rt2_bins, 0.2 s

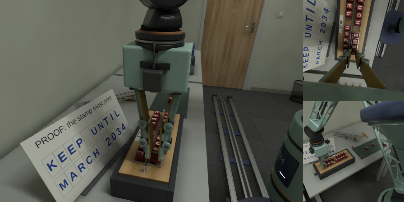R 572 271 114, 0 0 -100, -100 0 0, 18. Base. Camera 512 624 413, 18 -88 -43, -98 -21 3

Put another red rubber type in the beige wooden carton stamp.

0 128 128 126 128 128 128 242 128 128 128
